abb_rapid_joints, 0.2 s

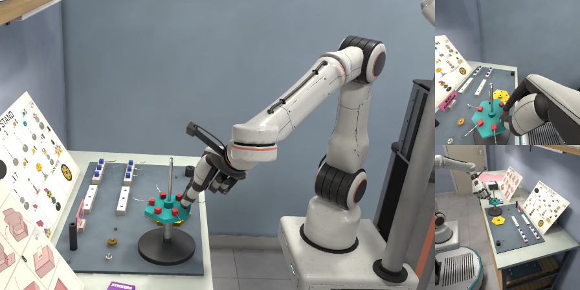R joints -44 1 111 -76 109 128, 489 146 162, 46 -9 -88, -20 -98 0, 1, tips 21 50 176, 23 81 177, 10 63 93, -14 59 83, -31 58 75. Torso joints 334. Base. Camera 543 1111 721, -11 -91 -40, -99 8 9
MoveAbsJ [-43.7,0.7,110.9,-76.0,109.4,127.6], vmax, fine, tool0;
g_MoveTo 0.6;
Set_thumb [21.1,49.8,176.3];
Set_index [22.8,80.6,177.2];
Set_middle [9.7,62.9,93.3];
Set_ring [-14.1,59.4,83.2];
Set_little [-30.9,58.2,75.3];
Set_torso [333.9];
Set_base [0.0,0.0,0.0];

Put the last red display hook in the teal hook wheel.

MoveAbsJ [-43.7,0.8,111.3,-75.6,108.8,128.2], vmax, fine, tool0;
g_MoveTo 0.0;
Set_thumb [21.7,53.2,175.4];
Set_index [23.9,77.6,176.1];
Set_middle [9.1,63.0,94.0];
Set_ring [-14.2,59.4,83.2];
Set_little [-30.2,57.7,75.9];
Set_base [0.0,0.1,0.0];
